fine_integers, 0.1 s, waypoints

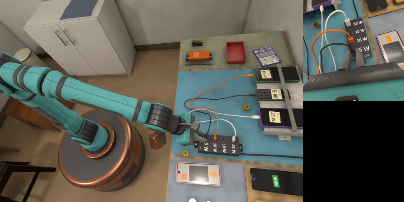R 745 -216 871, 64 -14 -76, -22 -98 0, 15. Camera 690 -446 1568, -17 52 -84, 97 -7 -24
74460,-21646,87097,28637,-3189,10596,1473

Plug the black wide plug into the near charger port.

74516,-21609,87221,28636,-3102,10407,0
